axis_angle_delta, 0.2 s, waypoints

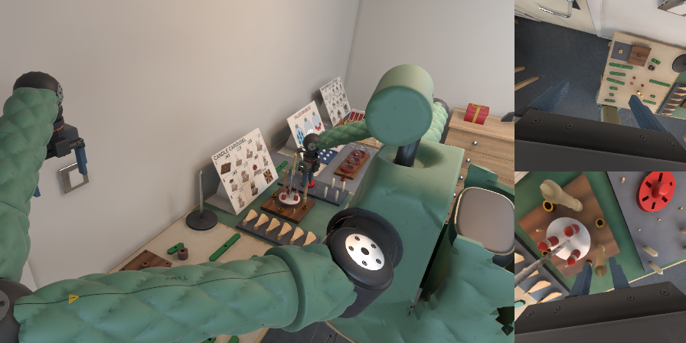R 512 -665 137, 0 0 -100, -25 -97 0, 32. L 742 362 575, 0 0 -100, 0 -100 0, 110. Base. Camera -8 764 1051, 42 -75 -50, -85 -52 6

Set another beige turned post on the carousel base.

right position: 0.0 -0.1 3.5; rotation: -0.73 -0.63 -0.27 0.1
left position: 0.0 0.0 0.0; rotation: -0.59 -0.80 -0.14 0.1
base: 0.0 0.1 0.0
